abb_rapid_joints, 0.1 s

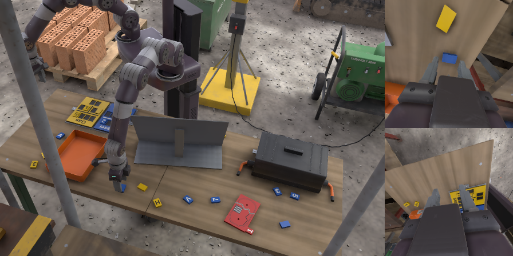R joints 3 42 19 74 0 46 56, 540 -210 194, -1 0 -100, -85 -53 1, 50. L joints 30 59 25 65 0 32 102, 465 420 38, -1 -1 -100, 74 68 -2, 50. Torso joints 840. Base. Camera 832 1311 1270, -46 -56 -69, -80 60 5
T_ROB_R: MoveAbsJ [2.5,41.5,18.6,73.6,-0.2,46.4,55.6], vmax, fine, tool0;
T_ROB_R: g_MoveTo 49.7;
T_ROB_L: MoveAbsJ [29.9,59.0,25.3,64.6,0.3,31.9,102.4], vmax, fine, tool0;
T_ROB_L: g_MoveTo 49.8;
Set_torso [840.1];
Set_base [0.0,0.0,0.0];

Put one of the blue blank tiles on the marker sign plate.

T_ROB_L: MoveAbsJ [30.2,60.7,25.7,63.7,0.5,29.9,101.9], vmax, fine, tool0;
Set_base [0.0,-0.1,0.0];
